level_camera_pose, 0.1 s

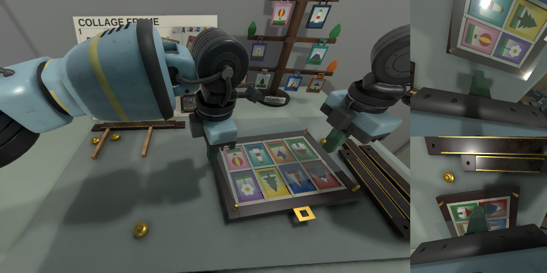R 295 293 263, 0 100 1, 25 1 -97, 0. L 16 295 242, -1 100 -1, 25 0 -97, 0. Base. Camera 376, 0 70 71, 100 0 0
R574573316500600501525501403000 L504574310499600499525500403000 B500500500

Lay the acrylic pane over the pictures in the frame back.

R577576313499600501517501402000 L510577313501600500517500401000
